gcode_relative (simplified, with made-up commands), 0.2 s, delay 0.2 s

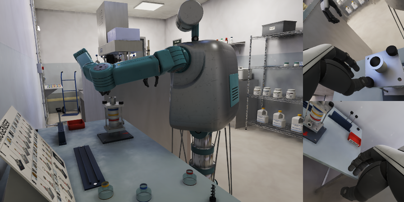R 421 -129 258, 0 0 -100, 71 71 0, 38, tips 14 20 124, 24 73 125, 7 73 125. L 471 269 250, 0 0 -100, -1 100 0, 19, tips 27 -33 123, 24 -70 125, 4 -64 123. Base. Camera -372 1019 393, 56 -81 -18, -82 -57 -3

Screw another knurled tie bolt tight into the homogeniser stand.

T2 G91 G1 X25.9 Y16.1 Z2.7 A0.1 B0.1 C13.5 S41.7
T2 M100 (thumb) -1.2 0.5 0.1
T2 M100 (middle) 0.4 -1.1 0.5
